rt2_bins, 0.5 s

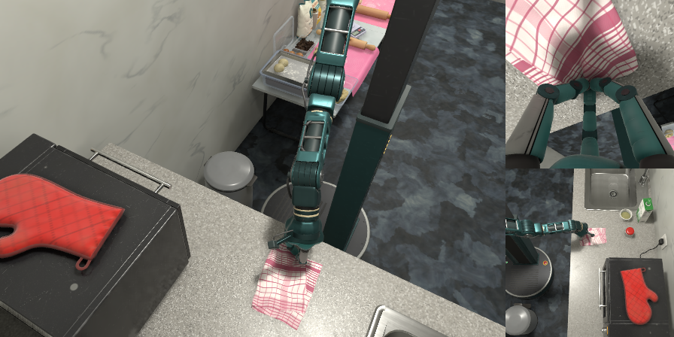R -86 549 928, 0 0 -100, 50 -87 0, 3, tips 0 -11 153, 8 5 154, -9 5 154. Camera -203 1060 1872, 29 -57 -77, -88 -48 2

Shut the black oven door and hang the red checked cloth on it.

0 131 128 139 130 127 128 205 128 145 116 108 116 109 148 116 110
